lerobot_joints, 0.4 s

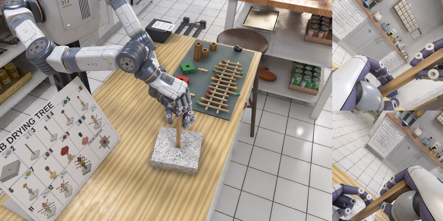R joints 87 15 -66 44 71 -57 -1, 805 -103 235, 18 8 -98, 88 44 19, 5, tips 16 38 122, 24 61 126, 4 56 125, -12 52 122, -27 55 109. L joints 51 -6 -42 50 -54 -16 172, 799 -100 161, 55 -83 4, -83 -55 1, 32, tips 15 -23 124, 23 -70 125, 7 -70 125, -10 -40 66, -21 -39 60. Torso joints 695. Base. Camera 1229 -622 882, -48 52 -70, 73 68 1
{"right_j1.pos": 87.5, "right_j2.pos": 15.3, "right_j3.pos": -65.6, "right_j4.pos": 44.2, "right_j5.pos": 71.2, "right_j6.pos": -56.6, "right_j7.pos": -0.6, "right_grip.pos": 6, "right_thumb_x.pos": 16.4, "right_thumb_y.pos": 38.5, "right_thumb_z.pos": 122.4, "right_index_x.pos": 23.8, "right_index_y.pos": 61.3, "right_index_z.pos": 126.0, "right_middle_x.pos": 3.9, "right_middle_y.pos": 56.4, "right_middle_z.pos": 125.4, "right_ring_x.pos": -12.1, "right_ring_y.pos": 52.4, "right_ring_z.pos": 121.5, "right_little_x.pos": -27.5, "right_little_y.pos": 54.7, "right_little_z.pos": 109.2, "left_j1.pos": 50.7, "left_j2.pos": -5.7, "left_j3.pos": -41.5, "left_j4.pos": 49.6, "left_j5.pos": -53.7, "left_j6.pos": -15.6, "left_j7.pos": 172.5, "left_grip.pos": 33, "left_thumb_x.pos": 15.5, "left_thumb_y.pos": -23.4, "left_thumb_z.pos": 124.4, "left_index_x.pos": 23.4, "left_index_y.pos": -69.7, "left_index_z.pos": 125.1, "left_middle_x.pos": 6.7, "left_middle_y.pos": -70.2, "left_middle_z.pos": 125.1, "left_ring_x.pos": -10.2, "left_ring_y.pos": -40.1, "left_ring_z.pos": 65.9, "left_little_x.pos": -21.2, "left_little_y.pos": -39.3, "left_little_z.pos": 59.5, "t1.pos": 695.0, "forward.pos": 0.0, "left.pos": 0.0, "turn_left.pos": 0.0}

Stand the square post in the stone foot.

{"right_j1.pos": 86.2, "right_j2.pos": 15.5, "right_j3.pos": -65.8, "right_j4.pos": 44.1, "right_j5.pos": 71.1, "right_j6.pos": -56.6, "right_j7.pos": -0.9, "right_grip.pos": 0, "right_thumb_x.pos": 19.0, "right_thumb_y.pos": 65.9, "right_thumb_z.pos": 109.8, "right_index_x.pos": 20.4, "right_index_y.pos": 41.0, "right_index_z.pos": 118.3, "right_middle_x.pos": 4.7, "right_middle_y.pos": 47.1, "right_middle_z.pos": 121.0, "right_ring_x.pos": -12.1, "right_ring_y.pos": 52.3, "right_ring_z.pos": 121.5, "right_little_x.pos": -27.4, "right_little_y.pos": 55.2, "right_little_z.pos": 109.2, "left_j1.pos": 51.2, "left_j2.pos": -7.1, "left_j3.pos": -39.6, "left_j4.pos": 46.6, "left_j5.pos": -57.4, "left_j6.pos": -13.9, "left_j7.pos": 174.8, "left_grip.pos": 33, "left_thumb_x.pos": 15.7, "left_thumb_y.pos": -23.5, "left_thumb_z.pos": 124.4, "left_index_x.pos": 23.4, "left_index_y.pos": -69.5, "left_index_z.pos": 125.1, "left_middle_x.pos": 6.8, "left_middle_y.pos": -70.1, "left_middle_z.pos": 125.1, "left_ring_x.pos": -10.3, "left_ring_y.pos": -40.2, "left_ring_z.pos": 65.3, "left_little_x.pos": -21.6, "left_little_y.pos": -39.2, "left_little_z.pos": 59.6, "t1.pos": 693.9, "forward.pos": 0.0, "left.pos": 0.0, "turn_left.pos": 0.0}
